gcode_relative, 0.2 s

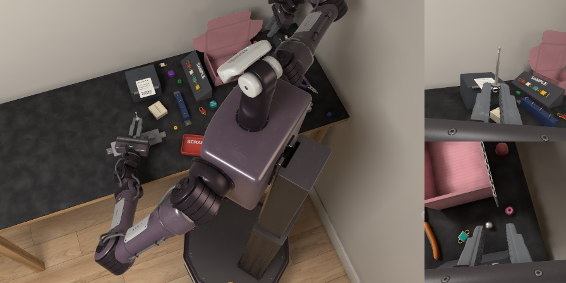R 295 -672 108, 30 32 -90, 68 -73 -3, 29. L 482 -16 142, 42 -91 4, -91 -42 0, 11. Base. Camera -127 502 1521, 22 -39 -90, -85 -53 2

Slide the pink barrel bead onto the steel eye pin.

T1 G91 G1 X17.6 Y-8.7 Z-11.6 A0.0 B0.0 C0.0 S28.5
T2 G91 G1 X0.0 Y0.0 Z0.0 A0.0 B0.0 C0.0 S0.0
